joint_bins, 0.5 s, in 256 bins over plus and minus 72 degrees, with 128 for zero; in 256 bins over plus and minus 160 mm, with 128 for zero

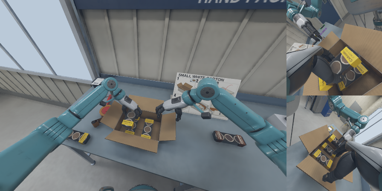R joints 49 42 -43 116 77 -79 -20, 409 -125 212, 1 0 -100, 25 97 1, 78, tips 15 0 124, 21 93 126, 4 94 126. L joints 55 20 -47 79 81 -88 -61, 466 69 149, 0 0 -100, 25 97 0, 52, tips 16 -11 124, 21 -78 125, 4 -78 125. Torso joints 405. Base. Head 0 42. Camera 122 0 619, 74 0 -67, 0 -100 0

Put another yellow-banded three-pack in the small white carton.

128 128 128 128 128 128 128 208 128 128 128 128 128 128 128 128 128 121 127 126 120 124 137 115 98 128 128 128 128 128 128 128 128 128 128 128 128 128 128 128
